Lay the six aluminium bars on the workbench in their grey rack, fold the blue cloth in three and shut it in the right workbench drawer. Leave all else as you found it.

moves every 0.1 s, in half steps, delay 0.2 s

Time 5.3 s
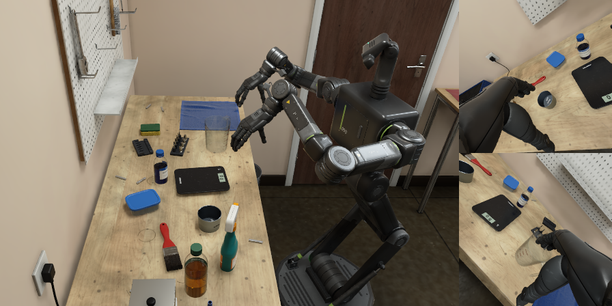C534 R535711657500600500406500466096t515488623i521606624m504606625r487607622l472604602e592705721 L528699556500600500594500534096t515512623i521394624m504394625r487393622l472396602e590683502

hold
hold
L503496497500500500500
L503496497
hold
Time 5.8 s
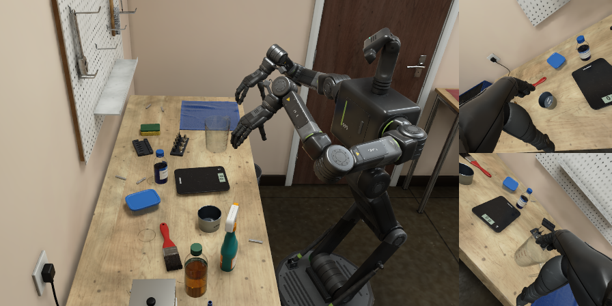C534 R535709657500600500406500466096t515488623i521606624m504606625r487607622l472604602e592703721 L527697556500600500594500534096t515512623i521394624m504394625r487393622l472396602e590683503

E510501
E535503
E568506
E600508
E619510
E622510
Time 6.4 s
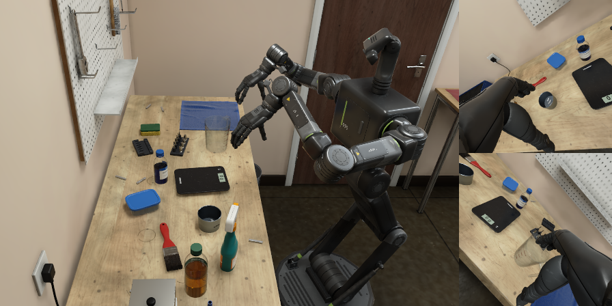C534 R535709657500600500406500466096t515488623i521606624m504606625r487607622l472604602e592703721 L527697556500600500594500534096t515512623i521394624m504394625r487393622l472396602e590683503

E606509
E574506
hold
hold
hold
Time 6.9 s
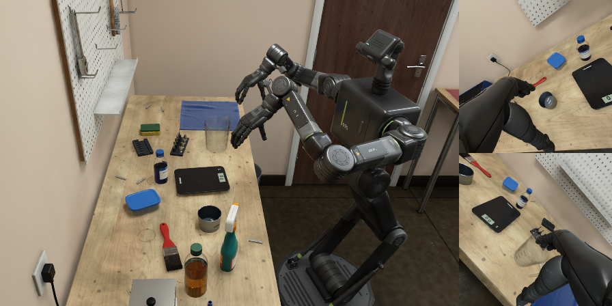C534 R535709656500600500406500466096t515488623i521606624m504606625r487607622l472604602e592703721 L527697556500600500594500534096t515512623i521394624m504394625r487393622l472396602e590683503

hold
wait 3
Lm500501500
Li498500500m500515500r500508501l500502501
Li496500500m500547485r500538496l502520507
Li495500500m501555465r502563471l505551498
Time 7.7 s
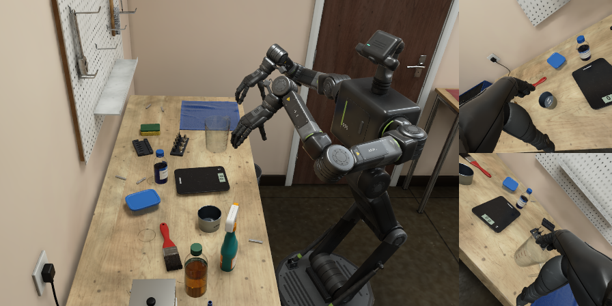C534 R535709656500600500406500466096t515488623i521606624m504606625r487607622l472604602e592703721 L527697556500600500594500534096t515512623i521394624m504394625r487393622l472396602e590683503

Lm502541453r502553450l507562471
Li498500500m502517465r502526452l505541452
Lr501504473l502513464
Lm501501495l500499483
hold
